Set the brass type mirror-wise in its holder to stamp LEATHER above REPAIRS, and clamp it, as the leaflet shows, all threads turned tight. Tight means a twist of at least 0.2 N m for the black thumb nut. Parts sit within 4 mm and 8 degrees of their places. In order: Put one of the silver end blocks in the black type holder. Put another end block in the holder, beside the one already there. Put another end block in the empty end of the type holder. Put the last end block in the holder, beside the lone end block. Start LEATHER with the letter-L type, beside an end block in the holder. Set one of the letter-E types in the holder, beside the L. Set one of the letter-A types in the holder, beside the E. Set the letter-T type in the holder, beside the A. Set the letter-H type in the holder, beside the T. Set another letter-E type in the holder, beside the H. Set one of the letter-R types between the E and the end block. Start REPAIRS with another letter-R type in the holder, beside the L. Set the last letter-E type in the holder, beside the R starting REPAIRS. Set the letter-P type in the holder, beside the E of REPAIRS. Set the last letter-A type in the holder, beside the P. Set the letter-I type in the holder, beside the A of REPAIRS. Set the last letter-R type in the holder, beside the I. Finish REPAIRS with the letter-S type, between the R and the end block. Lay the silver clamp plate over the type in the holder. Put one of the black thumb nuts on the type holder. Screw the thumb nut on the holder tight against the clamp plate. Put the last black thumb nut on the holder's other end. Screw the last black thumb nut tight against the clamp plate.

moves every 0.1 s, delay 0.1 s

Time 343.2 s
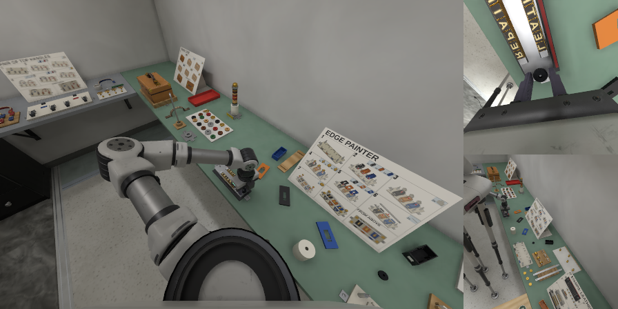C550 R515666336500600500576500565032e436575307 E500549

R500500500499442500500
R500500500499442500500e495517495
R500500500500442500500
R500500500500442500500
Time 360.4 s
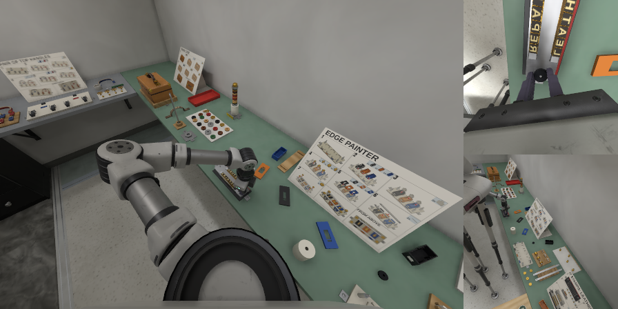C550 R515666336500600500556500583025e436576307 E500549

R501500499500558500500
R501500499500558500500
R500500501501558500500
R501500501501558500500e504492503
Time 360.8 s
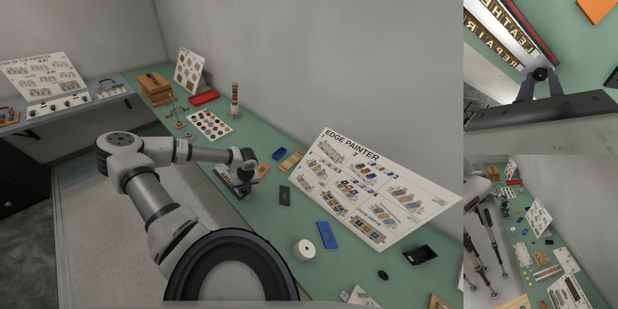C550 R515666336500600500599500512026e438570309 E500549

R501500500500554500500
R501500500500534500500
R501500499500512500500
hold
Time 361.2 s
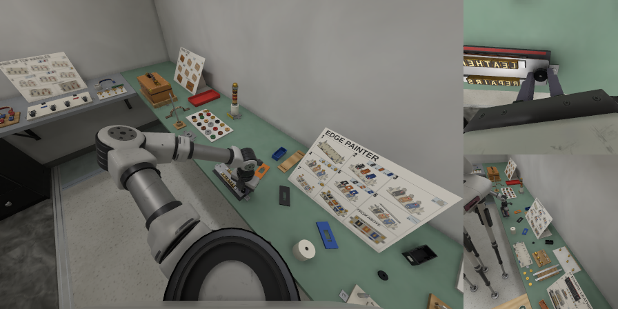C550 R515666336500600500583500444026e439567310 E500549

hold
R501500499500501500510
R501500499500501500509
hold
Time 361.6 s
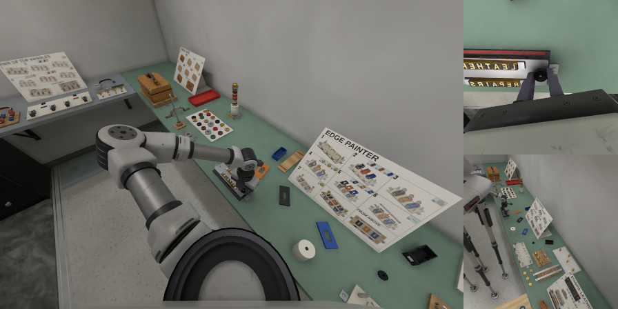C550 R515666336500600500582500442026e439567310 E500549

hold
hold
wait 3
R503484498500498500508
R509468494500495500500
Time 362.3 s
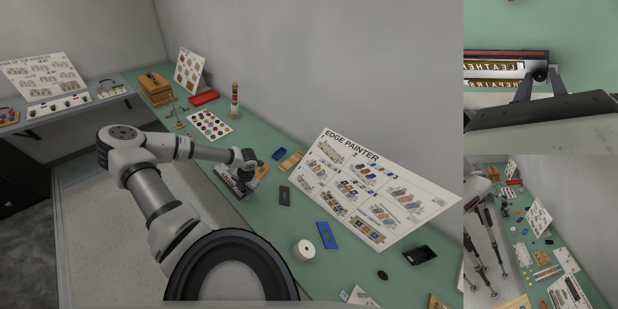C550 R515666336500600500581500442034e439567310 E500549

R525467484500492500500
R540473473500488500500
R548479468499485500500
R550484467499484500500
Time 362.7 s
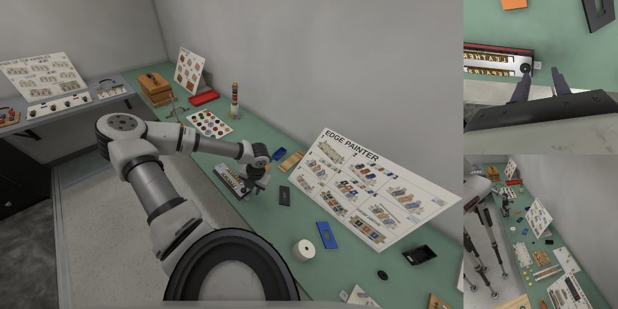C550 R525653329500600500588500452042e444560313 E500549

R551488466500482500500
R552491466500480499500
R552495465499479499500
R552497465499478500500
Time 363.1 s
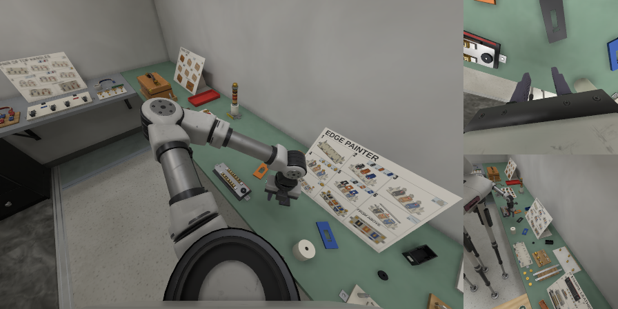C550 R548648315500600501597500477042e464559326 E500549

R552499466499478500500
R552500466500477499500
R552500465500477499500
R552500465499477500500
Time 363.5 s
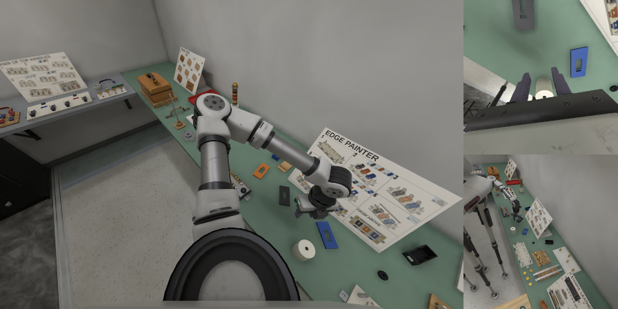C550 R571647300500600500599500511042e493562335 E500549

R552500466499477500500
R552501466500478499500
R552503466500479499500
R552506466500480500500
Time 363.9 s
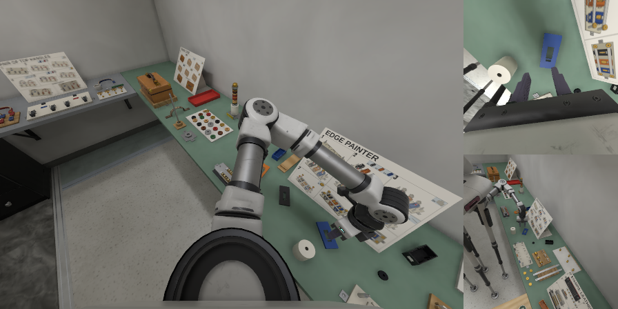C550 R595647286500600500590500544042e523565334 E500549

R552508466500481500500
R551510467500482499500
R549513468500484499500
R544517471500487499500
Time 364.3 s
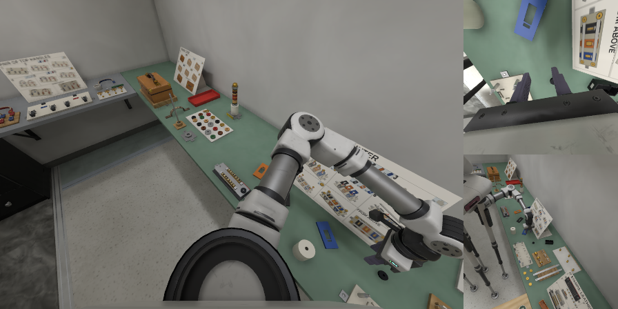C550 R618650271499600500574500568042e549570324 E500549

R530522481500491499500
R515523492500494499500
R505514499
R501505501
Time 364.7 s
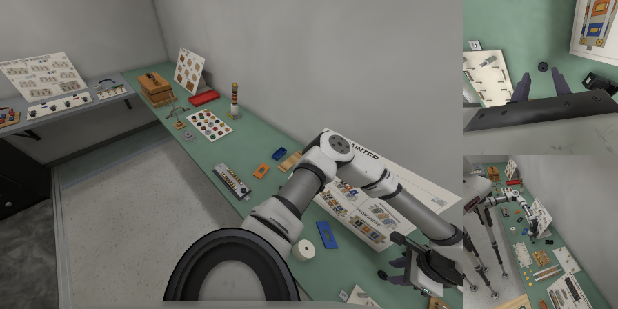C550 R631659262499600500562500578042e563576315 E500549

hold
hold
hold
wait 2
R504513499
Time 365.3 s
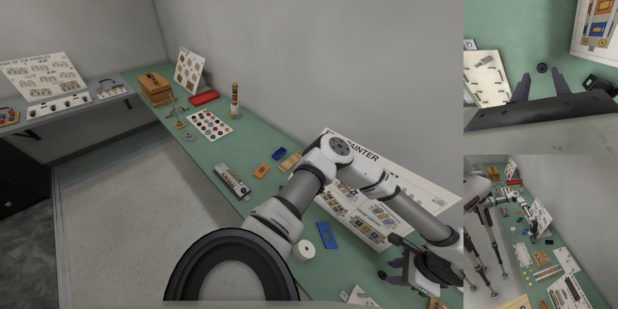C550 R632660262500600500562500578042e563577315 E500549

R507525497
R505523497
R501514499
R500510500
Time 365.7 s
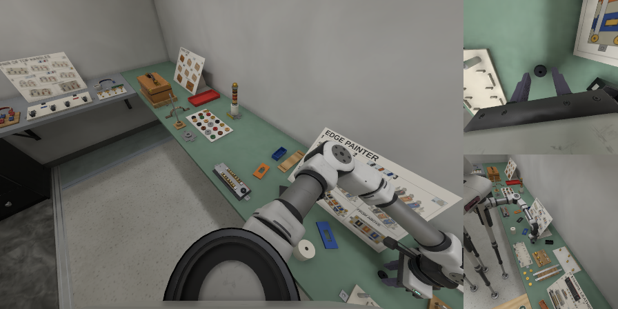C550 R633668261500600500562500578042e565581313 E500549

R500511500
R500509500
R500504500
R500501500
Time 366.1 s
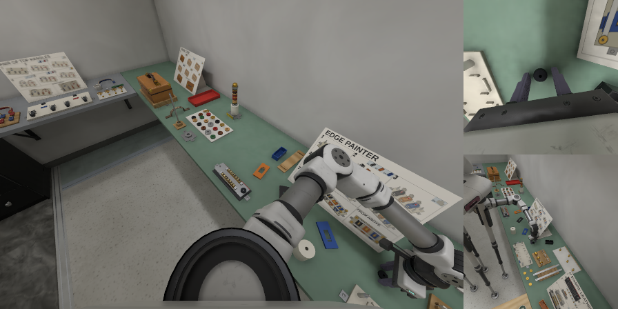C550 R633672261500600500562500578042e565584312 E500549

R500500500500499500460
R500500500500499500460
R500500500500500500460
hold
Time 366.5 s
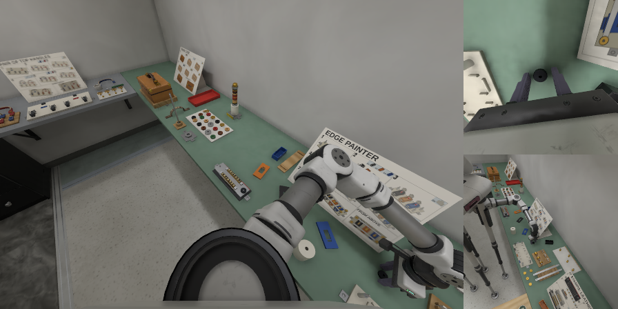C550 R634672261500600500562500579042e566584312 E500549

hold
R500500500500500500469
hold
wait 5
R498482501500497500500
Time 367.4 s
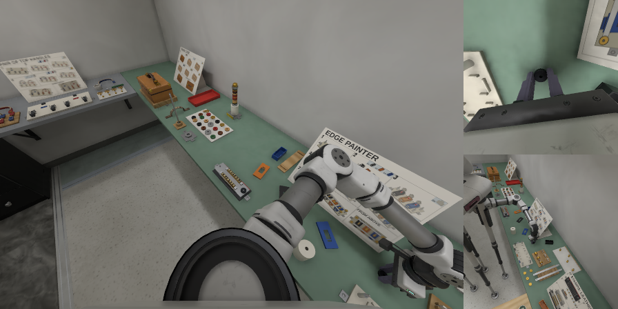C550 R634673261500600500562500579025e566584312 E500549

R494464505500493500500
R478461517500484500500
R462467529500476501500
R454474537499469501500
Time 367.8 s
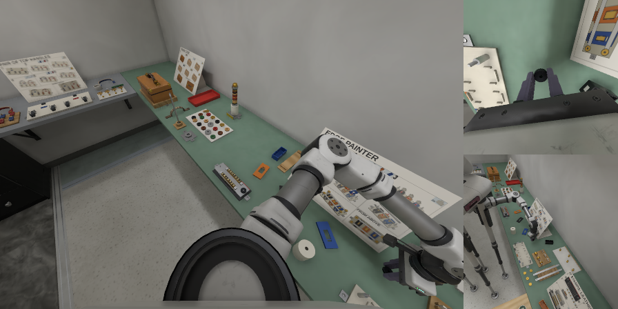C549 R629661265501600500551499586025e560577317 E500549

R451479539499465501500
R450484538500463501500
R452487537500461501500
R454490536500460501500
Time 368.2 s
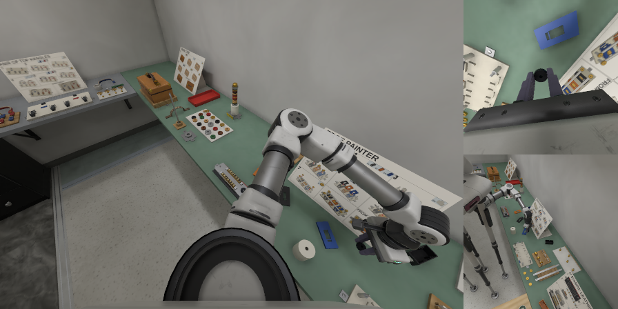C550 R608651280500600500503500600025e537568330 E500549

R455493534500461501500
R457495533500461500500e444492508
R459496532500460500500
R460498532500461501500
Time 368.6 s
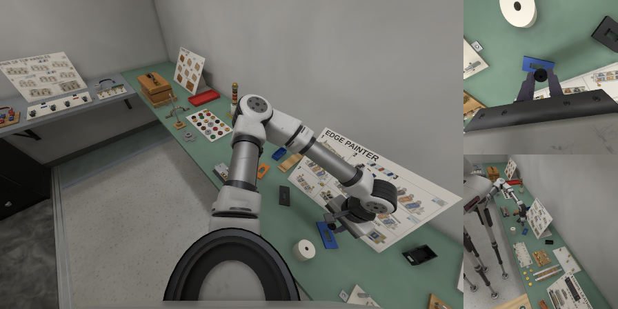C550 R588647295501600500446500584025e512562335 E500549

R460499531500461501500
R460500530500461501500
R461500530500461500500
R462500530500461500500
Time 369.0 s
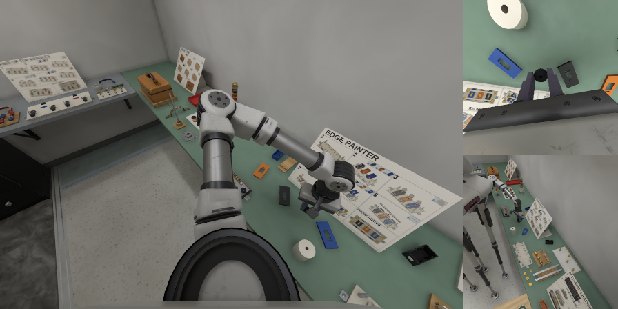C550 R570647308500600500408500539025e489559334 E500549

R462500529500461500500
R462500529500461500500
R462500530499461500500
R461500531499461501500
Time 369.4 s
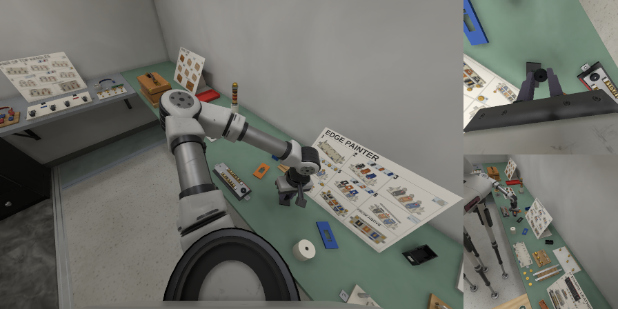C550 R553647321501600500402501480025e469556327 E500549

R461500531500462501500
R460501531500462500500
R459502531500461500500
R458503532500461501500
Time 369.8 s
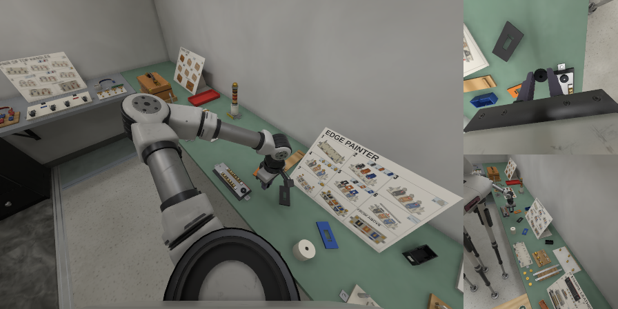C550 R535647334500600500430500429025e453554318 E500549

R458503533500461501500
R456505535500461500500
R453507536500462500500
R451508538500462500500
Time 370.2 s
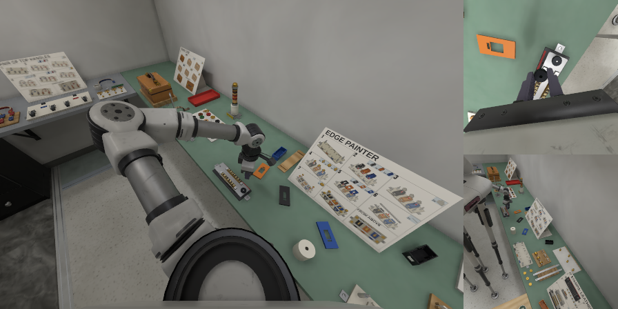C550 R516648348500600499483499401025e443553310 E500549

R450510539500463500500
R451513538501467501500
R454516534501472501500
R469521524500479500500
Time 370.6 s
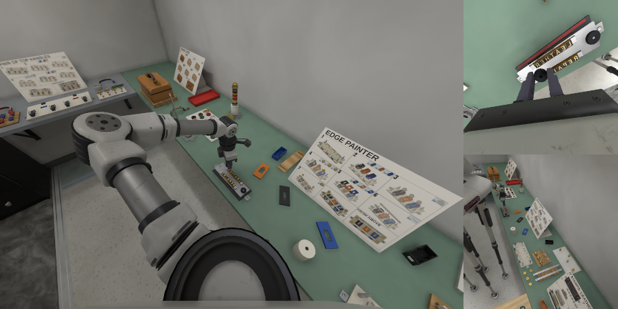C550 R494653365500600500537499407025e438557306 E500549

R485523512500486500500
R496515504
R500505501
R500500500500500500500
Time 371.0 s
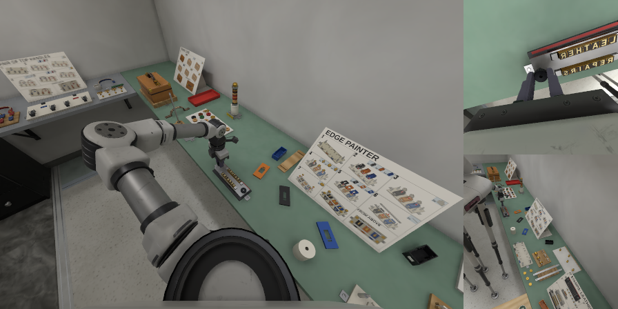C550 R485661371500600500558500418025e437562306 E500549

hold
hold
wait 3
R501501500
R501503500501500501500
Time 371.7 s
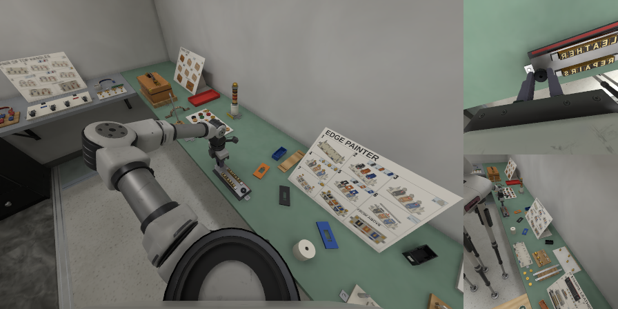C550 R485661371500600500558500418025e437562307 E500549

R500504500
R500504500
R500503500
R500503500e498507500
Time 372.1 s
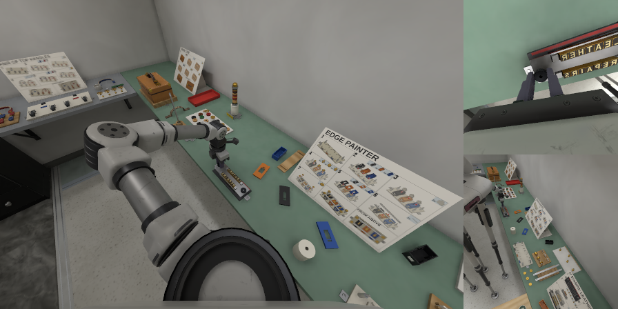C550 R485663371499600500558501418025e438563307 E500549

R500503500e498505499
R500504499
R500504499
R500504499
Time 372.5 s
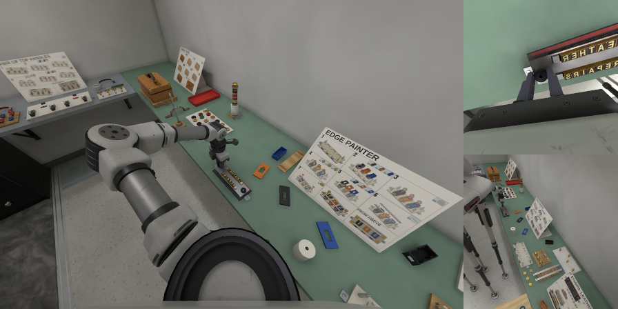C550 R485664371499600501558501418025e437564307 E500549

hold
R501501499
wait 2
R501501499499525500500
R501501499500550500500
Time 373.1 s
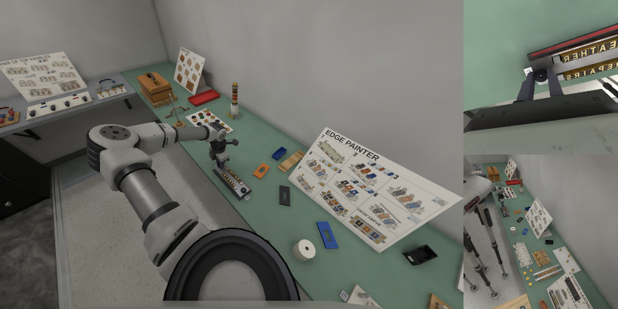C550 R485665371499600501558501418025e437565307 E500549

R501501499500559500500
R501501499500559500500
R501501499500559500500
R501501499500559500500
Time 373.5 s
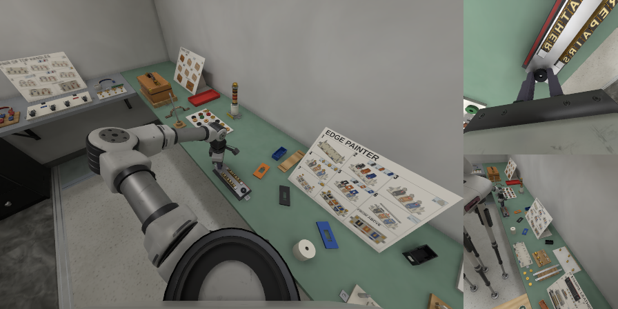C550 R485665371500600501480501402025e436567307 E500549

R501501500500559500500
R501501500500559500500
R501501500500559500500
R501501500500559500500
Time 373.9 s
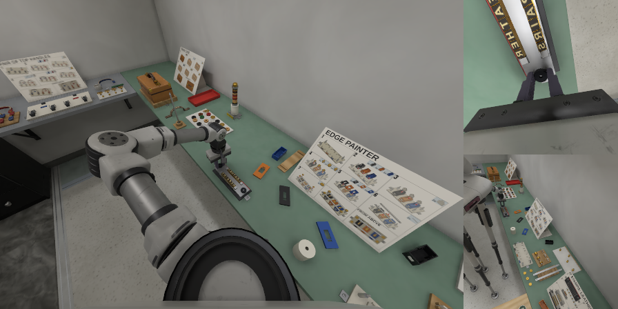C550 R485665371500600500411500454025e436569306 E500549

R501501500500560500500
R501501500500560500500
R501501500500559500500
R502501500500559500500
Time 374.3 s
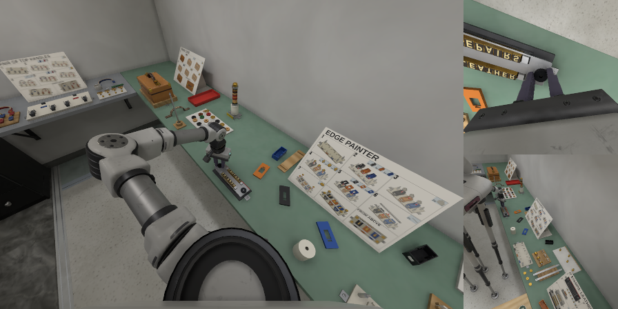C550 R485665371500600500409500541025e435570306 E500549

R502501500500559500500
R502501500500559499500
R502501500500559499500
R502500500500559500500
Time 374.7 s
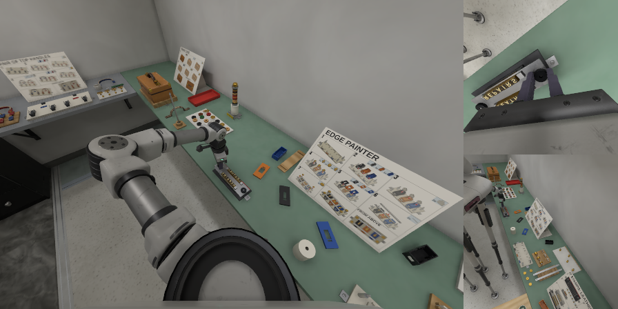C550 R485665371500600500474500597025e435571306 E500549

R502500499500559500500
R502500499500560500500
R502500499500560500500
R502500499500559500500
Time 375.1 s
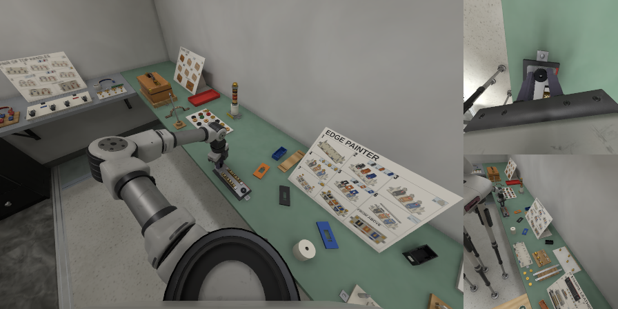C550 R485665371499600500560500580025e435572305 E500549

R502500499499559500500
R502500499499559500500
R501500499500559500500
R501500499500555500500
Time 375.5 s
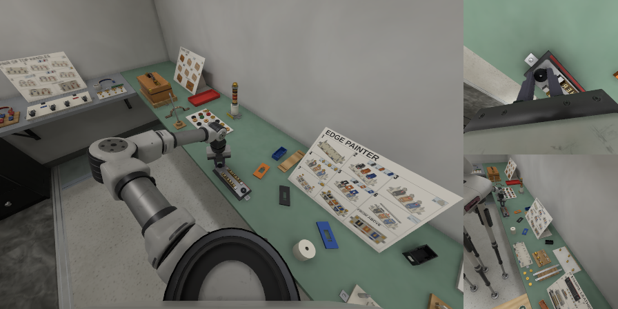C550 R485665371499600500600501504025e434573305 E500549

R501500499500535500500
hold
hold
hold
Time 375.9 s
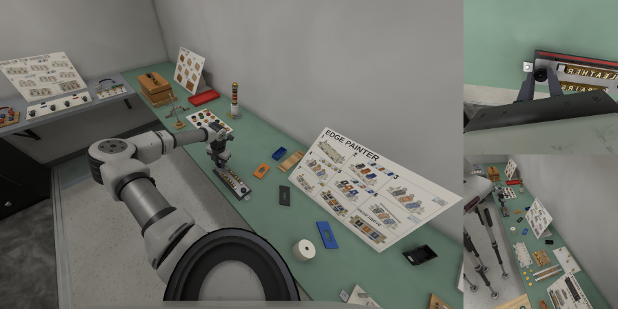C550 R485665371500600500588500453025e434573305 E500549

R501500499500500500510
R501500499500500500508
hold
hold
hold
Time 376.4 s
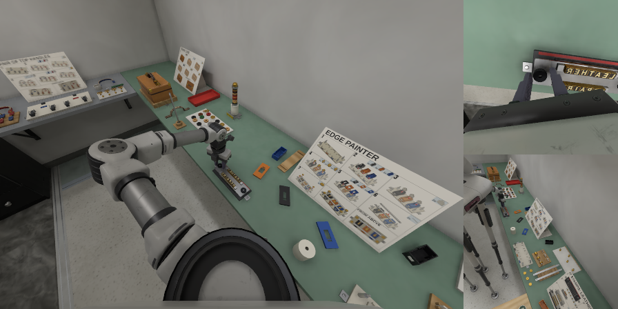C550 R485665371500600500588500452034e434573305 E500549

hold
R500500500500486500500
R500501500500463500500
R500501500499447500500
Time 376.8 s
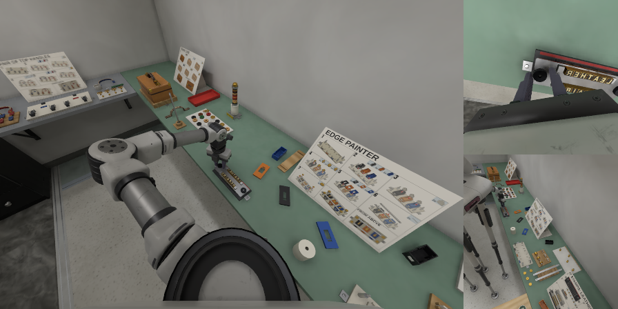C550 R485665371500600500594500467033e434573305 E500549

R500501500499441500500e500501500
R500501500500441500500
R500501500500441500500
R500501500500441500500
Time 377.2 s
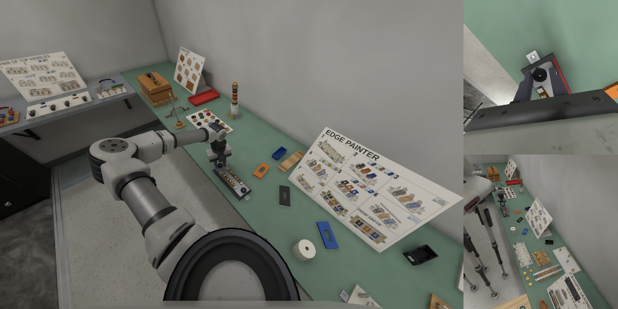C550 R485665371499600500586501551033e434573305 E500549

R500501500500441500500
R500500500500441499500
R500500500500441499500
R499500500500441500500
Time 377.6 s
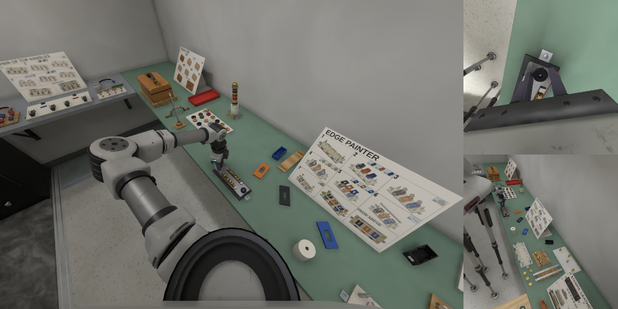C550 R485666371500600500513500599033e435572306 E500549

R500500500499441500500
R500500500500441499500e498501498
R500500500500441500500
R500500500500441500500
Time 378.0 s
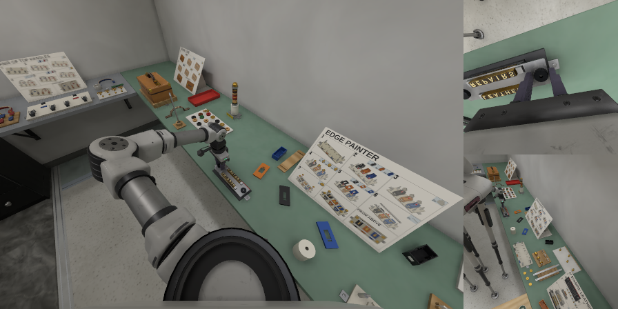C550 R485666371500600500431500572033e435572306 E500549

R500500500500441500500
R500500500500441500500
R500500500500441499500
R500500500500441499500
